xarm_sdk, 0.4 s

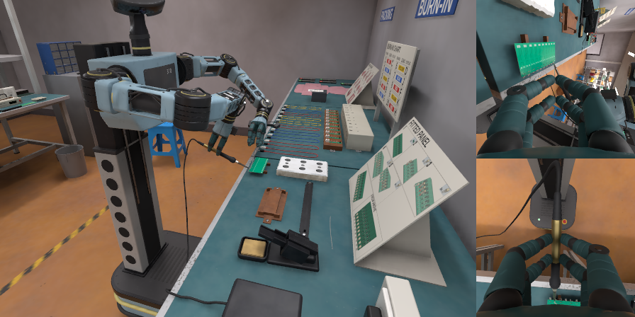R 282 55 90, -37 -4 -93, -10 100 -1, 6, tips 18 -10 130, 19 13 130, -19 12 130, -19 -11 130. L 410 178 84, -1 -89 -45, -1 -45 89, 0, tips 19 7 131, 19 -8 131, -19 -7 131, -19 8 131. Base. Camera 653 -839 523, -26 86 -44, 96 29 -1
right.set_servo_cartesian([281.7, 54.9, 89.7, -179.7, -21.8, -174.6])
right.set_gripper_position(49)
right.move_thumb(18.5, -10.0, 130.2)
right.move_index(18.6, 12.6, 130.2)
right.move_middle(-18.6, 11.6, 130.2)
right.move_ring(-18.6, -11.5, 130.4)
left.set_servo_cartesian([409.6, 178.2, 84.2, 116.6, -0.1, -0.9])
left.set_gripper_position(0)
left.move_thumb(18.6, 6.5, 130.8)
left.move_index(18.6, -8.3, 130.7)
left.move_middle(-18.6, -7.4, 130.6)
left.move_ring(-18.6, 7.6, 130.6)
base.move(0.0, 0.0, 0.0)

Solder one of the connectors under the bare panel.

right.set_servo_cartesian([282.5, 42.5, 93.5, -179.7, -21.9, -174.6])
right.set_gripper_position(0)
right.move_thumb(18.5, 14.9, 115.3)
right.move_index(18.6, -25.2, 102.3)
right.move_middle(-18.6, -25.1, 103.5)
right.move_ring(-18.6, 20.8, 110.6)
left.set_servo_cartesian([410.2, 173.5, 85.5, 116.6, -0.1, -0.9])
left.move_thumb(18.6, 5.5, 130.4)
left.move_index(18.6, -6.9, 130.3)
left.move_middle(-18.6, -6.7, 130.3)
left.move_ring(-18.6, 6.9, 130.3)
base.move(0.3, 0.1, 0.0)
